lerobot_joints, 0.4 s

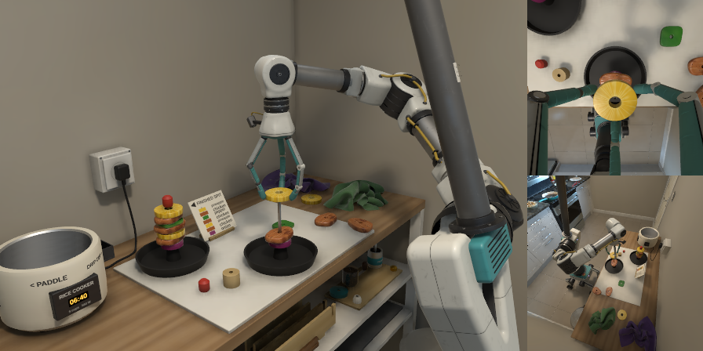R joints 147 32 -103 86 -58 101 -5, 566 -82 1013, 0 0 -100, -53 -85 0, 66, tips 0 -39 199, 34 20 199, -34 20 199. Torso joints 134. Base. Camera -104 776 1411, 61 -73 -31, -77 -63 -4
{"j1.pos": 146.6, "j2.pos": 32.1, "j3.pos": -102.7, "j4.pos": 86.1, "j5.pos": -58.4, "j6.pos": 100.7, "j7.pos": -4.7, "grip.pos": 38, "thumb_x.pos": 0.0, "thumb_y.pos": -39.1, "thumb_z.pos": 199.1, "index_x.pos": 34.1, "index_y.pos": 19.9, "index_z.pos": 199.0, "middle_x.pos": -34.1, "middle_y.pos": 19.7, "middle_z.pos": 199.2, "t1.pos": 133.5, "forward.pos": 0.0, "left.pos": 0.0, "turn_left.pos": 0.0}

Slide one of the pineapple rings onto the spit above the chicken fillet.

{"j1.pos": 142.5, "j2.pos": 34.1, "j3.pos": -104.6, "j4.pos": 92.3, "j5.pos": -61.8, "j6.pos": 94.6, "j7.pos": -2.3, "grip.pos": 29, "thumb_x.pos": 0.0, "thumb_y.pos": -31.8, "thumb_z.pos": 198.1, "index_x.pos": 24.0, "index_y.pos": 14.0, "index_z.pos": 197.2, "middle_x.pos": -24.2, "middle_y.pos": 14.1, "middle_z.pos": 197.5, "t1.pos": 133.7, "forward.pos": 0.0, "left.pos": 0.0, "turn_left.pos": 0.0}
